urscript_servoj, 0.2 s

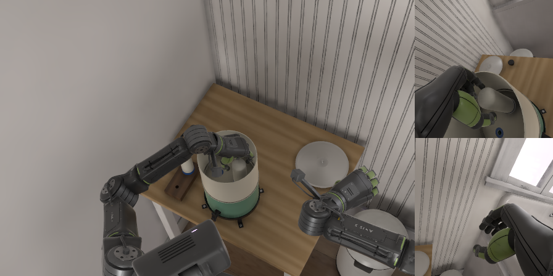R joints 115 53 -96 138 47 -108 121, 460 -233 495, 53 -3 -85, 64 -64 42, 31, tips 15 24 125, 21 70 125, 4 70 125, -13 70 122, -27 72 109. L joints 52 34 -42 105 62 -83 0, 499 104 311, 0 2 -100, -64 77 2, 33, tips 15 -13 124, 15 -80 125, 6 -44 74, -10 -40 66, -22 -39 59. Torso joints 472. Base. Camera -187 -221 1771, 44 26 -86, 36 -93 -10
servoj([2.0079, 0.9269, -1.6805, 2.4071, 0.8273, -1.8804, 2.1201]) # right
rq_move(172) # right
set_thumb([0.015, 0.024, 0.125]) # right
set_index([0.021, 0.070, 0.125]) # right
set_middle([0.004, 0.070, 0.125]) # right
set_ring([-0.013, 0.070, 0.122]) # right
set_little([-0.027, 0.072, 0.109]) # right
servoj([0.9113, 0.5860, -0.7322, 1.8367, 1.0817, -1.4429, 0.0062]) # left
rq_move(166) # left
set_thumb([0.015, -0.013, 0.124]) # left
set_index([0.015, -0.080, 0.125]) # left
set_middle([0.006, -0.044, 0.074]) # left
set_ring([-0.010, -0.040, 0.066]) # left
set_little([-0.022, -0.039, 0.059]) # left
set_torso([0.472])
set_base([0.000, 0.000, 0.0000])

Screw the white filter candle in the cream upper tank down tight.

rq_move(171) # right
set_thumb([0.015, 0.023, 0.125]) # right
set_middle([0.005, 0.069, 0.125]) # right
set_little([-0.027, 0.073, 0.109]) # right
servoj([0.9049, 0.5858, -0.7331, 1.8694, 1.0231, -1.4516, 0.1002]) # left
set_index([0.015, -0.079, 0.125]) # left
set_little([-0.021, -0.039, 0.059]) # left
